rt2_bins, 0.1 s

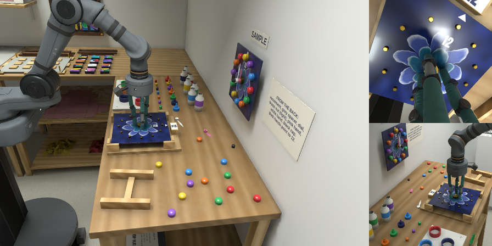R 557 -7 48, 0 0 -100, 95 -31 0, 35. Camera 551 -884 591, 18 83 -52, 98 -17 6

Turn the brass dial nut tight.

0 128 128 128 129 128 167 186
